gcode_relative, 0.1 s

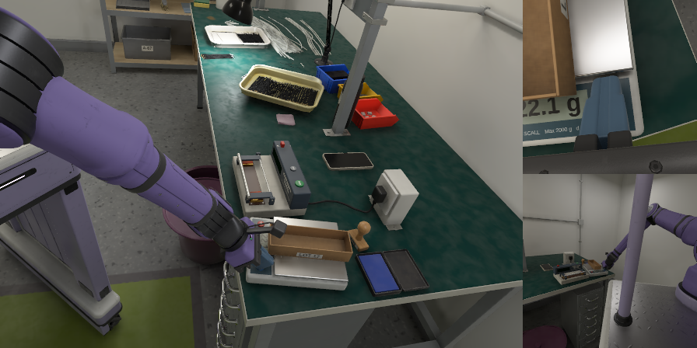R 849 352 808, 56 36 -75, 55 -83 1, 0. Camera 1014 -68 1453, -34 67 -66, 83 54 13

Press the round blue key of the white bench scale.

G4 P0
